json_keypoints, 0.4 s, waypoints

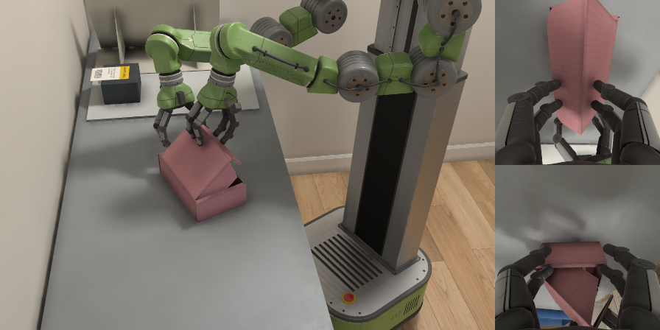R 540 -189 74, 3 32 -95, -100 8 0, 78, tips 18 -47 147, 18 47 147, -18 44 145, -18 -49 146. L 526 -83 137, 26 -3 -96, 96 -8 26, 48, tips 18 31 147, 18 -33 147, -18 -32 147, -18 31 147. Base. Camera 1112 911 987, -45 -63 -63, -82 58 0
{"right": {"points": [536.3, -227.4, 187.9, 588.7, -192.7, 74.6, 491.4, -184.4, 74.2], "thumb": [18.3, -46.7, 146.6], "index": [18.4, 47.0, 146.9], "middle": [-18.4, 44.3, 145.4], "ring": [-18.4, -49.2, 146.2]}, "left": {"points": [494.8, -79.7, 253.2, 558.7, -85.8, 146.3, 493.7, -80.3, 128.5], "thumb": [18.2, 31.1, 146.9], "index": [18.4, -32.5, 146.5], "middle": [-18.4, -32.3, 146.9], "ring": [-18.4, 30.8, 146.8]}, "base": [0.0, 0.0, 0.000]}

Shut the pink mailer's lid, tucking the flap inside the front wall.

{"right": {"points": [536.3, -225.6, 177.2, 588.6, -192.4, 63.3, 490.7, -184.0, 63.2], "thumb": [18.3, -47.4, 146.6], "index": [18.4, 47.4, 146.9], "middle": [-18.4, 50.3, 147.6], "ring": [-18.4, -46.2, 147.2]}, "left": {"points": [526.4, -82.6, 233.0, 579.5, -87.3, 120.6, 514.8, -81.7, 109.1], "thumb": [18.2, 31.2, 146.9], "index": [18.4, -30.7, 146.9], "middle": [-18.4, -30.6, 146.8], "ring": [-18.4, 30.2, 146.7]}, "base": [0.0, 0.1, 0.000]}
